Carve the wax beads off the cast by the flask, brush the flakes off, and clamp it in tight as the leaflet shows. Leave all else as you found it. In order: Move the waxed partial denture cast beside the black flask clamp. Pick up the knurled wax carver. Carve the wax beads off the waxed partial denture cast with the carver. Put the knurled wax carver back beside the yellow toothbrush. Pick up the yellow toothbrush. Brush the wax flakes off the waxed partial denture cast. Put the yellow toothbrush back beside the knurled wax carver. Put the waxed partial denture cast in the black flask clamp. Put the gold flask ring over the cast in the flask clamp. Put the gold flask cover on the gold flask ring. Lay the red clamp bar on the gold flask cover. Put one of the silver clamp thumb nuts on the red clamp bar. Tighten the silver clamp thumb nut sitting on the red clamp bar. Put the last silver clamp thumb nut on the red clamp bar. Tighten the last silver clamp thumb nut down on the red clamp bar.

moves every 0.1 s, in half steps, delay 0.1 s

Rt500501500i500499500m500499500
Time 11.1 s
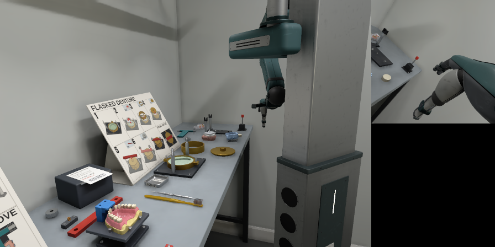C512 R594559542502588547515453587096t515488623i521606624m504606625e600463553

R511490511492504502500t500505501i500495501m500495500
R529472526482512505500i500494501
R548454541471518510500t500504501m500495500
R561444550463524514500t500506501i500497501m500499500
R567438552461524516500t500501500i500499500m500498500
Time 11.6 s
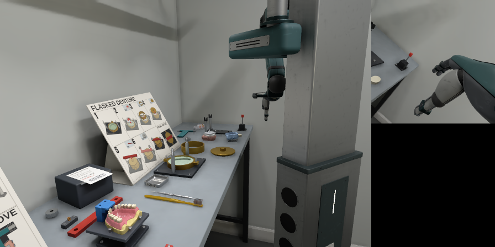C512 R603551549501596529528471592091t515494624i521599626m504601625e609435553

R567438550461522516500i500501500
R558446543465518514500i500501500
R544460533473514510500
R527476518484508507500
R514490507
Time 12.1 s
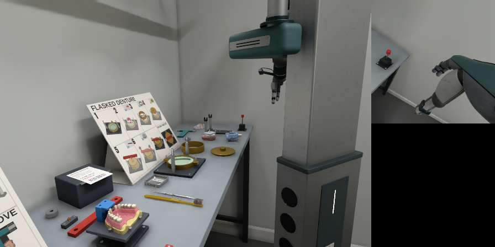C512 R616539558492600504544500590090t515494624i521599626m504599625e614399539

hold
hold
hold
R500506500
R500520500e500520502
R500536500e500536500
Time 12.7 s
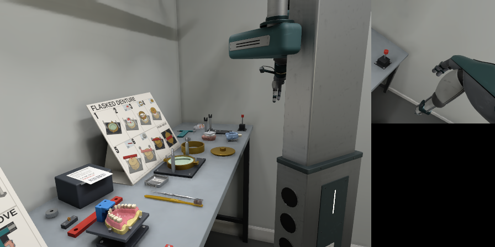C512 R616540558492600503544501590090t515494624i521599626m504599625e615401539

R500544500e500544500
R500542500e500542500
R500534500e498534496
R500518500
hold
